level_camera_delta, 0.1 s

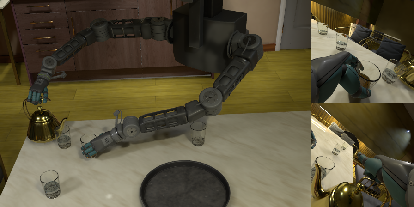R -586 964 1563, -16 90 -42, -15 -44 -89, 0, tips 64 96 80, 23 50 77, 5 56 85, -12 51 78. L -333 1066 1394, -61 63 49, 64 1 77, 58, tips 15 -11 125, 21 -84 125, 4 -83 125, -13 -78 121. Camera 1122, -2 52 85, 100 4 0

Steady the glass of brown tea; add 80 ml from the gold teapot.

R500496500500500500500t501500499i503503501m497498498r500500501 L501500501500500500485t501476496i499515499m501510498r500502500
